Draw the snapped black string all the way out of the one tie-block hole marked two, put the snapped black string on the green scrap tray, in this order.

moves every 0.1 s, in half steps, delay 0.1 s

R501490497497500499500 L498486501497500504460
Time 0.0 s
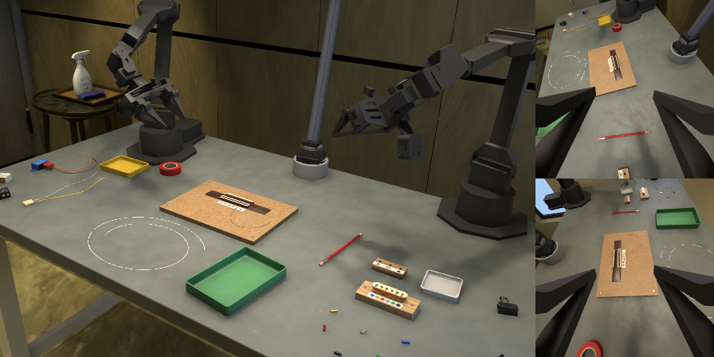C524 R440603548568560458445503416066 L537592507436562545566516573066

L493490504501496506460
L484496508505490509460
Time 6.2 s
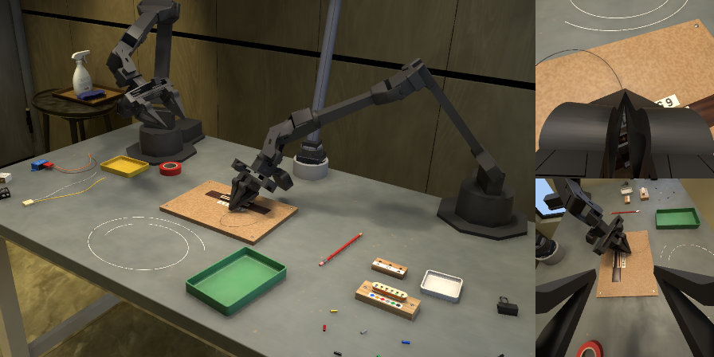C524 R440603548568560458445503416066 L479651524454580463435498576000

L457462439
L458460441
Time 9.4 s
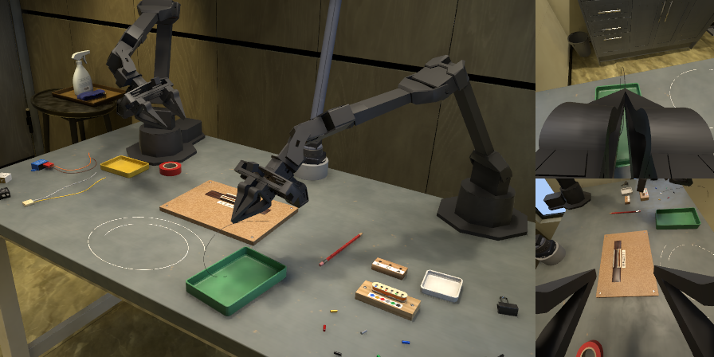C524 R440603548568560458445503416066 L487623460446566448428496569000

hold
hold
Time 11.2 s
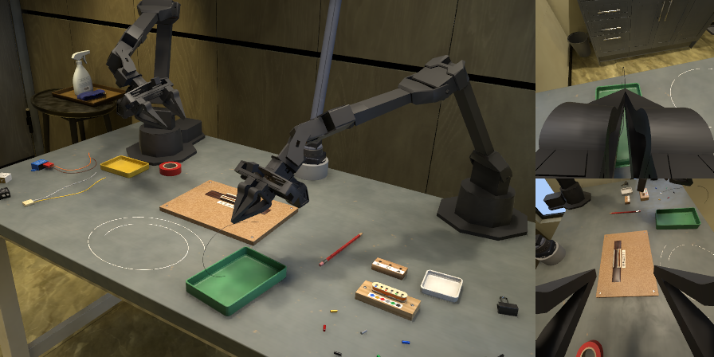C524 R440603548568560458445503416066 L487623459446566448428497570000

L501510520500500504500
L508534520501500502500
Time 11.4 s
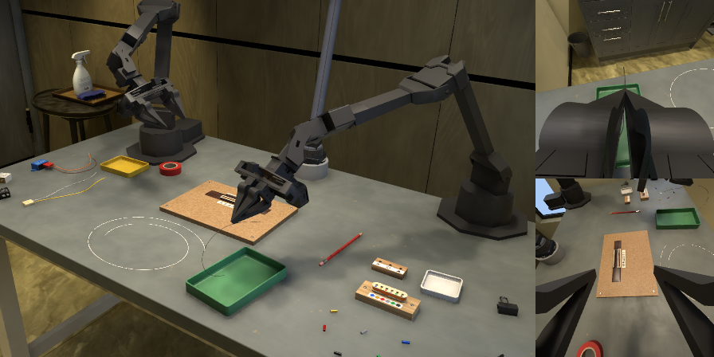C524 R440603548568560458445503416066 L487624460446566448428496569000

L515548512502500499500
L518550482502502499500
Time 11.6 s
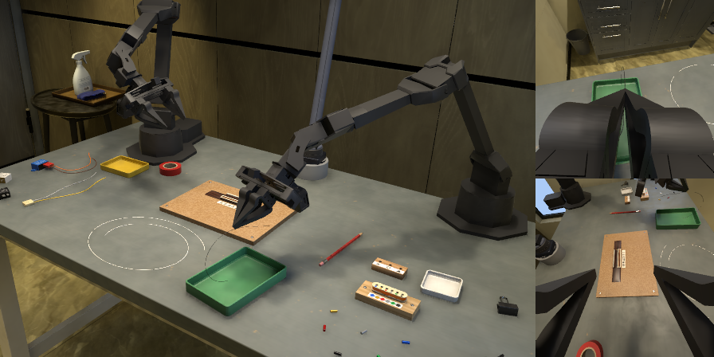C524 R440603548568560458445503416066 L488628461447567448428496569000

L519552454504502498500
L517562442504502495500
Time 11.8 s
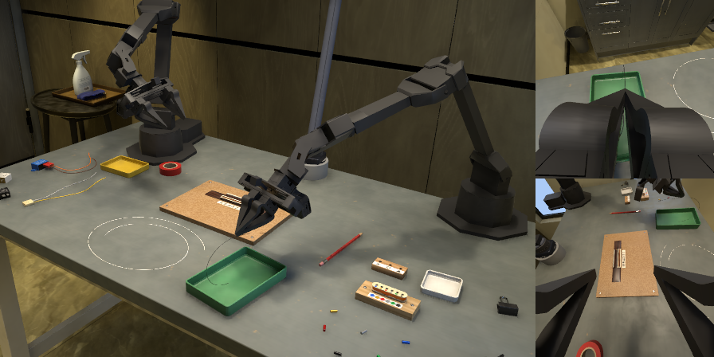C524 R440603548568560458445503416066 L489633460447568449428496570000

L514568445506500495500
L506560463507498496500
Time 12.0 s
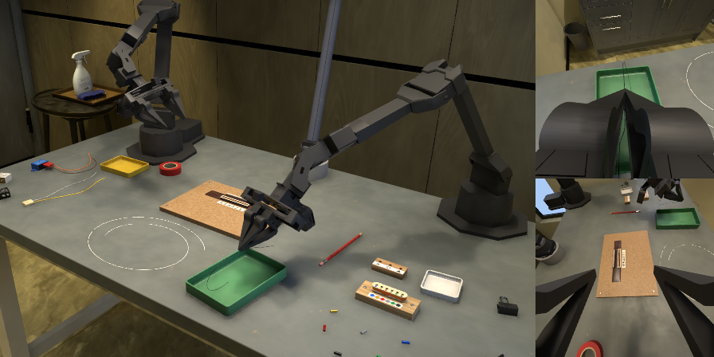C524 R440603548568560458445503416066 L491640455449571451428497570000

L495546478
L492528489504500503500
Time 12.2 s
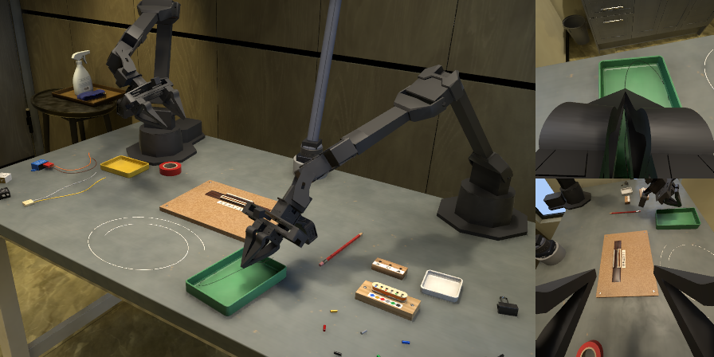C524 R440603548568560458445503416066 L492646453451573452428497569000

L490514494502500504500
L490498494
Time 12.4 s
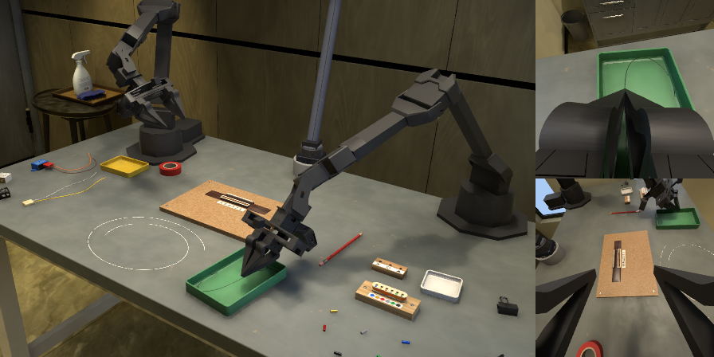C524 R440603548568560458445503416066 L492649453451573453428496569000

hold
hold
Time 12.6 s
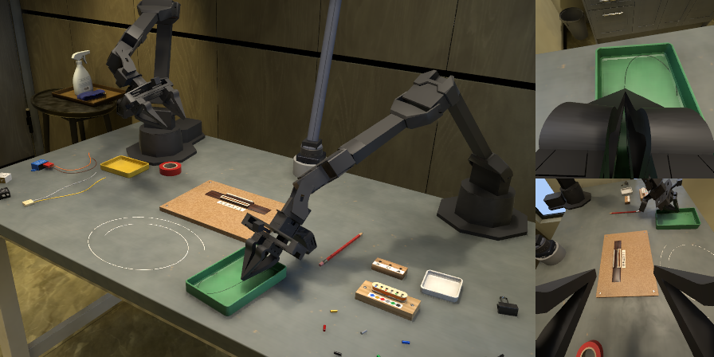C524 R440603548568560458445503416066 L492650453451574453428496569000

L492482493
L492482493497500504516
hold
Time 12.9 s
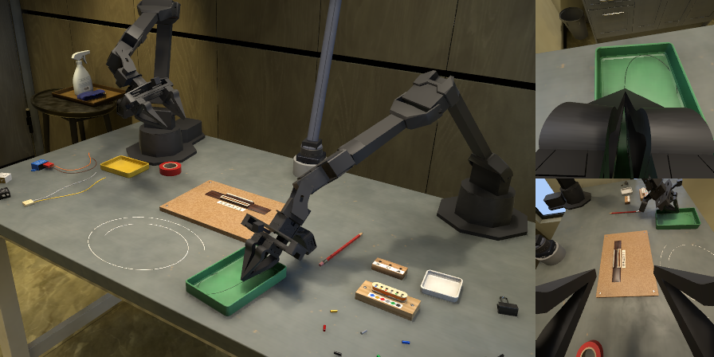C524 R440603548568560458445503416066 L492650453451574453428496569000

hold
hold
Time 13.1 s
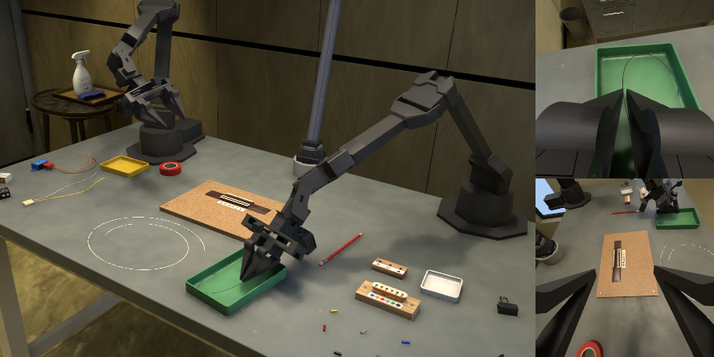C524 R440603548568560458445503416066 L492650453451574453428496569013

hold
hold
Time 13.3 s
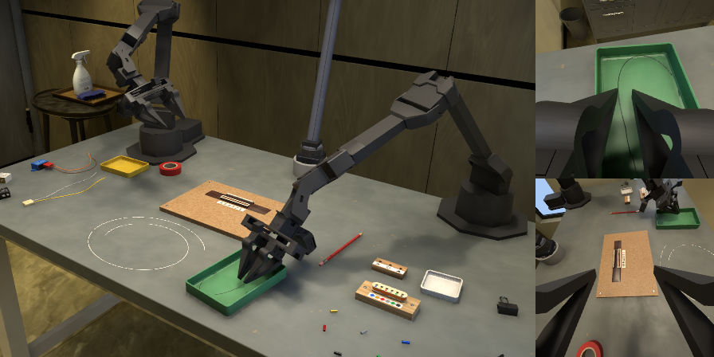C524 R440603548568560458445503416066 L492650453451574453428496569016

L493478495
L496466493498500505500
L502450490497500506500
L510432485
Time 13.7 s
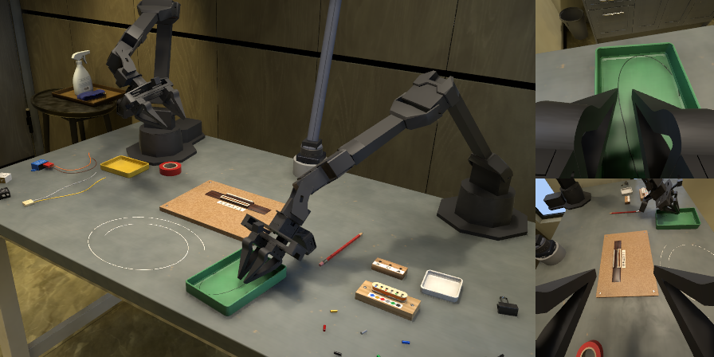C524 R440603548568560458445503416066 L492650453451574453428496569016

L520414483
L523396479496498509500
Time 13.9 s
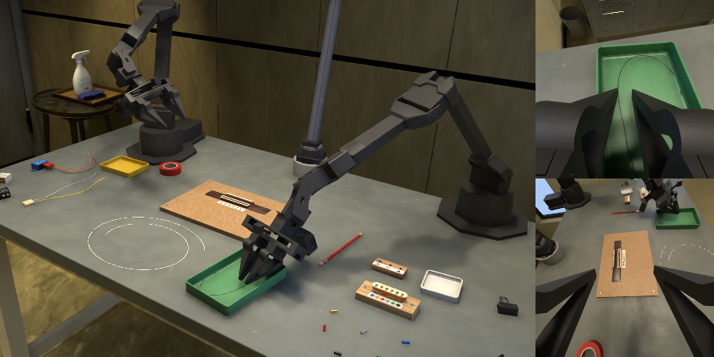C524 R440603548568560458445503416066 L493651452452575454428497569016

L520388478
L514402484
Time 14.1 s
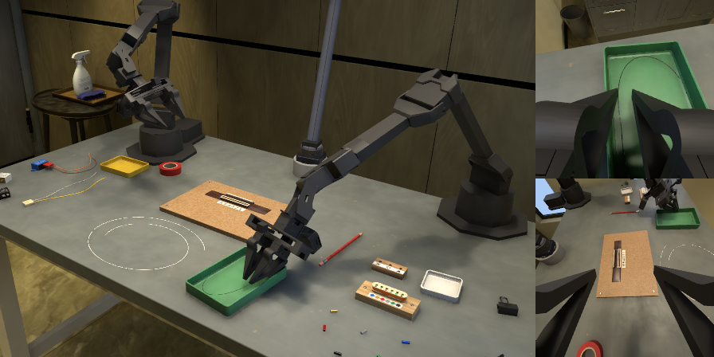C524 R440603548568560458445503416066 L495647451452575454428497569016

hold
hold
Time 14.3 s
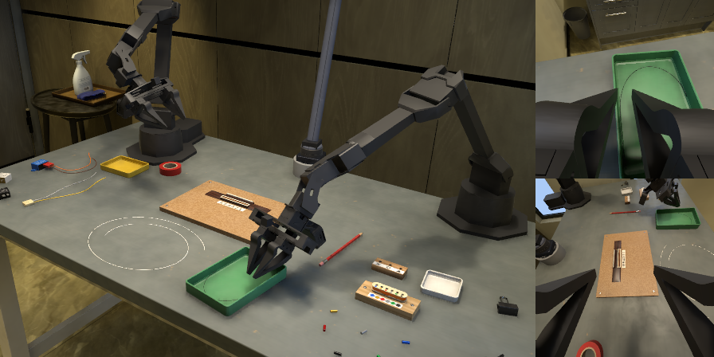C524 R440603548568560458445503416066 L497644450452575454427496569016

L497436495
hold
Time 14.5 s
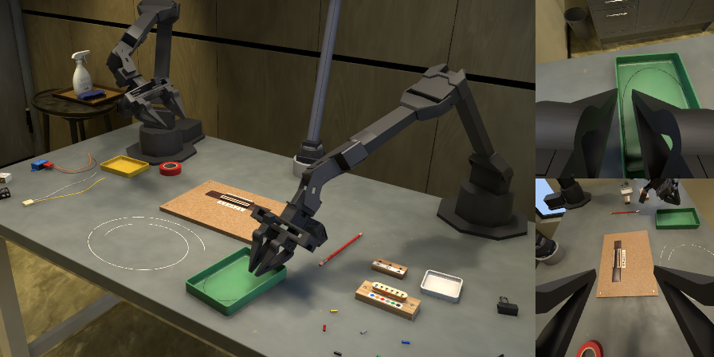C524 R440603548568560458445503416066 L497644450452575454427496568016

L497434495494500510540
L497420495494500510540
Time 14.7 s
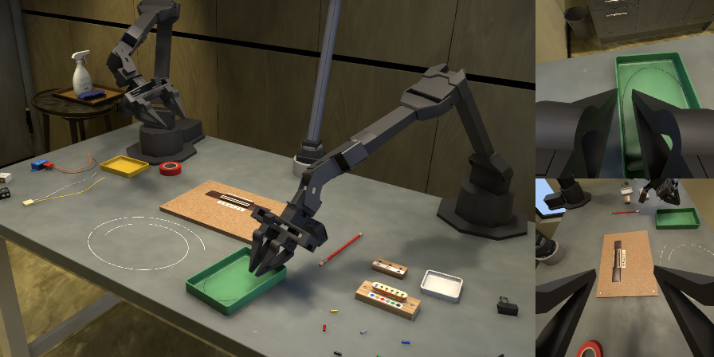C524 R440603548568560458445503416066 L497644450453575454427496568022

L501402497494500510540
L508376503492500511535
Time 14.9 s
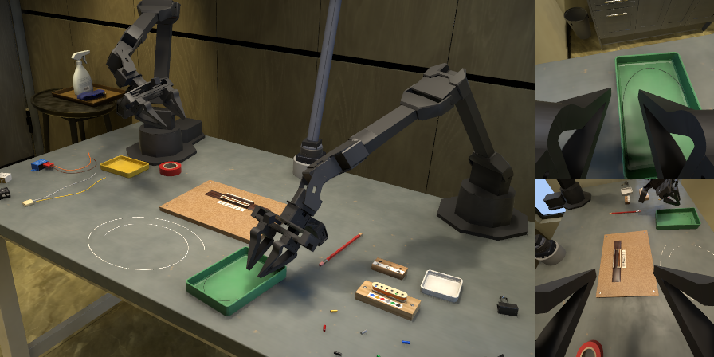C524 R440603548568560458445503416066 L498642450453575454427496569040

L518354509491498514500
L535344520489498517500
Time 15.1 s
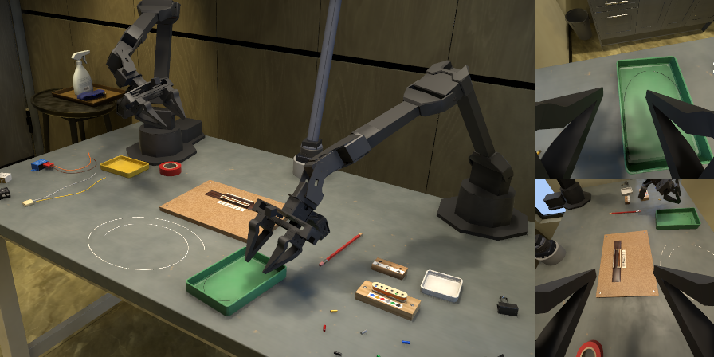C524 R440603548568560458445503416066 L499636451452574453427496568058

L551344532489500517500
L564354543486500516500
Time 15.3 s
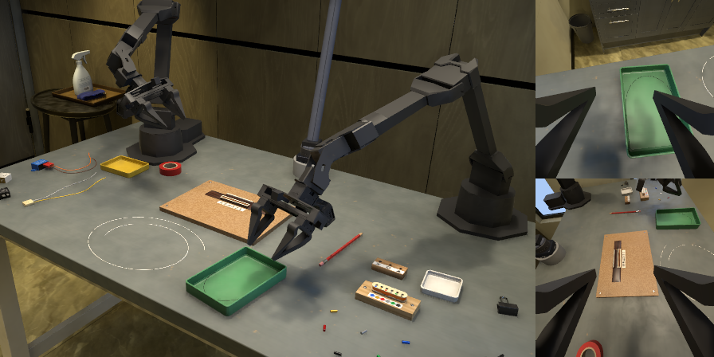C524 R440603548568560458445503416066 L502629453451573452427496568066

L568368548484500517500
L563386546484500517500
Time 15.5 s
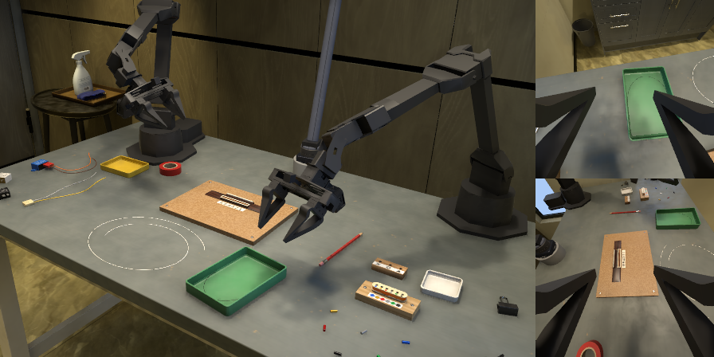C524 R440603548568560458445503416066 L508621456450571450426496568066

L553406540486502516500
L537426528
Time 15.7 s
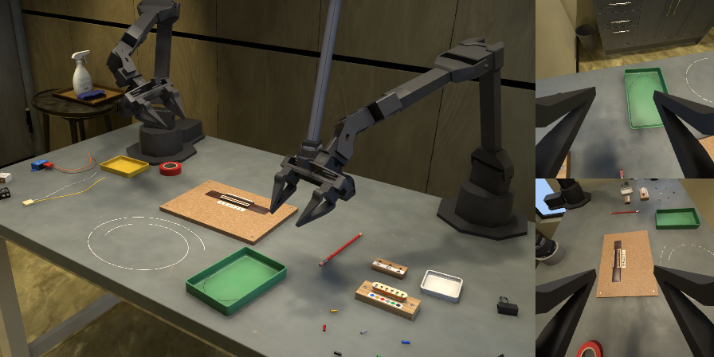C524 R440603548568560458445503416066 L512617459449568448426496568066

hold
hold
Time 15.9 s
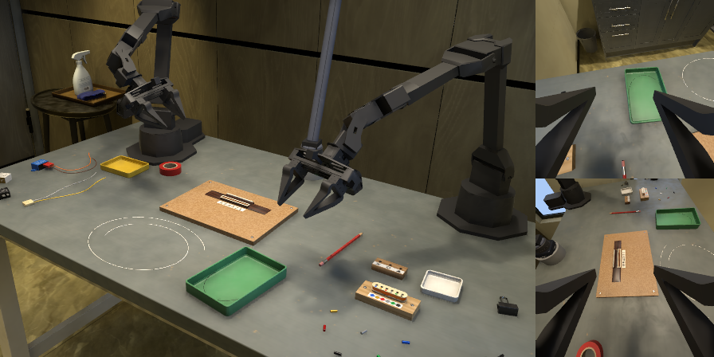C524 R440603548568560458445503416066 L514615461448567447427496568066

hold
hold
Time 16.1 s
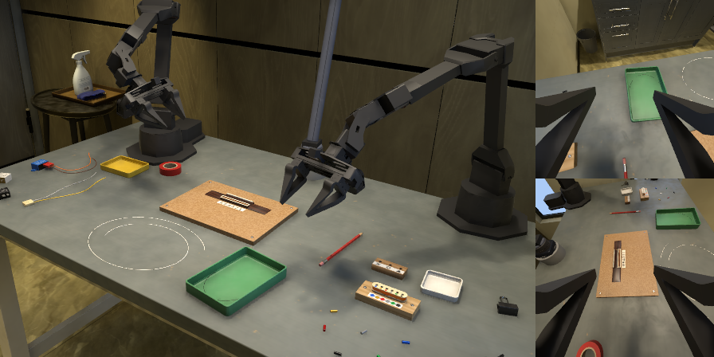C524 R440603548568560458445503416066 L515615461448567447427497568066

hold
hold
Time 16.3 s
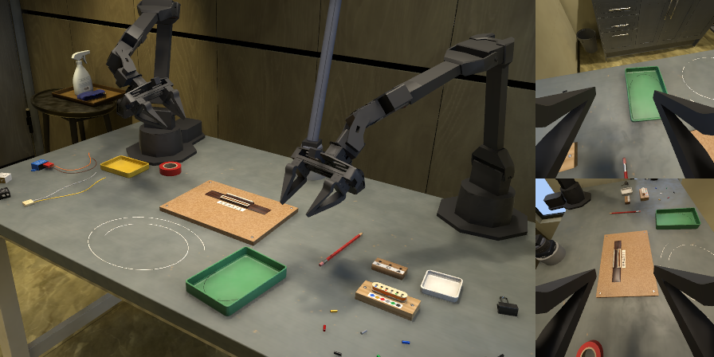C524 R440603548568560458445503416066 L515615461448567447427497568066

hold
hold
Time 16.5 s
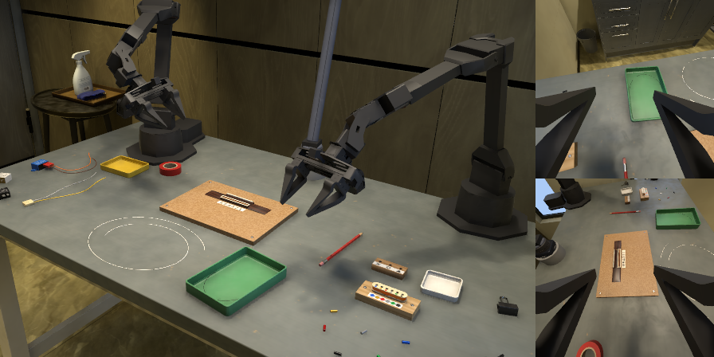C524 R440603548568560458445503416066 L515615461448567447427497568066

hold
hold
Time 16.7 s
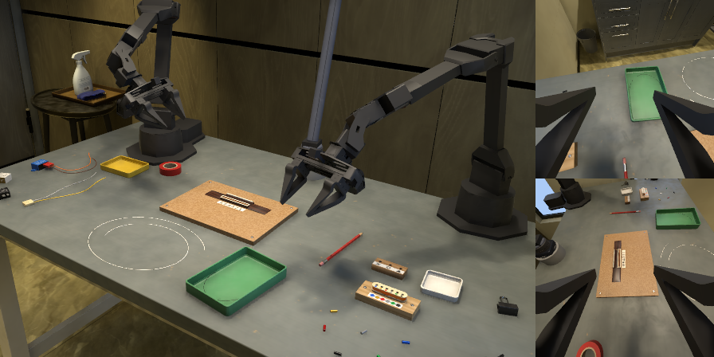C524 R440603548568560458445503416066 L515615461448567447427497568066

done
